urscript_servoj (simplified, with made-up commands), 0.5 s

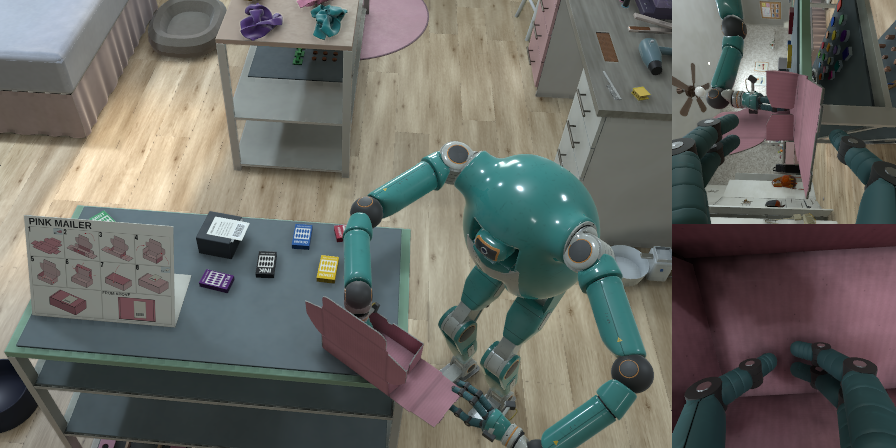R joints 104 33 -66 61 83 -92 -50, 615 -61 864, 0 2 -100, -15 99 2, 13, tips 0 -16 142, 12 14 144, -12 14 144. L joints 69 75 -77 76 16 69 52, 529 228 878, 16 -99 0, 1 0 -100, 91, tips 0 55 145, 12 -53 147, -12 -53 147. Torso joints 410. Base. Camera 1340 680 2467, -45 -52 -73, -76 65 0
right: servoj([1.8113, 0.5809, -1.1514, 1.0600, 1.4518, -1.6022, -0.8707])
right: rq_move(230)
right: set_thumb([0.000, -0.016, 0.142])
right: set_index([0.012, 0.014, 0.144])
right: set_middle([-0.012, 0.014, 0.144])
left: servoj([1.2077, 1.3087, -1.3440, 1.3219, 0.2815, 1.1966, 0.9147])
left: rq_move(70)
left: set_thumb([0.000, 0.055, 0.145])
left: set_index([0.012, -0.053, 0.147])
left: set_middle([-0.012, -0.053, 0.147])
set_torso([0.410])
set_base([0.000, 0.000, 0.0000])

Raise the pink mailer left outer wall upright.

right: servoj([1.7971, 0.5738, -1.1557, 1.0509, 1.4507, -1.5865, -0.8777])
right: rq_move(200)
right: set_thumb([0.000, -0.022, 0.145])
right: set_index([0.012, 0.022, 0.147])
right: set_middle([-0.012, 0.022, 0.147])
left: servoj([1.3359, 1.3020, -1.3579, 1.4981, 0.2097, 0.9263, 1.0133])
left: set_thumb([0.000, 0.055, 0.146])
left: set_index([0.012, -0.054, 0.147])
left: set_middle([-0.012, -0.054, 0.147])
set_base([0.000, 0.000, 0.0001])
